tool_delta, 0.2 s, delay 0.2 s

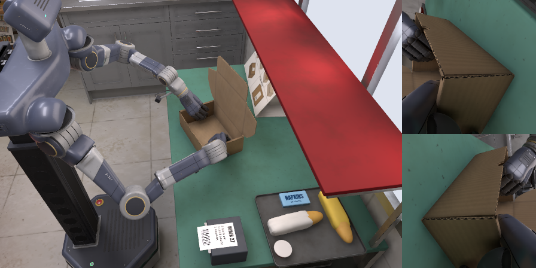R 84 957 828, 54 81 25, -42 -1 91, 7, tips 13 34 123, 21 55 124, 4 56 124, -12 56 122, -27 57 109. L -15 958 1052, 50 80 33, -39 -13 91, 7, tips 13 -33 125, 20 -56 125, 4 -55 125, -12 -53 121, -27 -53 109. Base. Camera 982, -1 72 70, 100 1 0

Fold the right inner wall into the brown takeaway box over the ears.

R499500501500499499516t501492500i500510501m500510501r500513500l500513500 L499499499500499500515t501507499i500491500m500491500r500488500l498486500 B500500500
